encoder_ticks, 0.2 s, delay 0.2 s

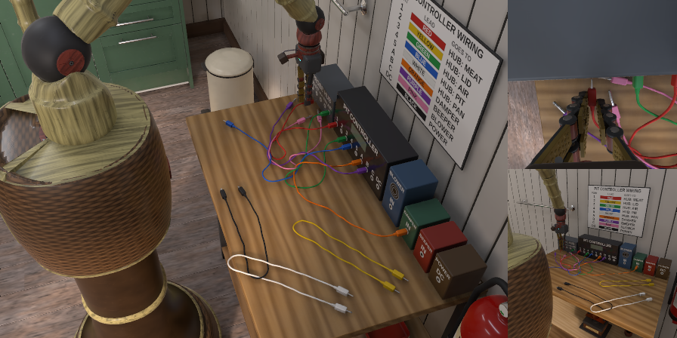R joints -23 58 26 58 0 38 23, 685 280 59, 0 0 -100, 0 -100 0, 12. Torso joints 409. Base. Camera 160 -952 1088, 19 68 -71, 96 -29 -3
1784,2707,2345,2705,2043,2477,2314,12,409,0,0,2048

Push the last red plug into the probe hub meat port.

1787,2723,2333,2686,2042,2494,2303,0,409,0,0,2048
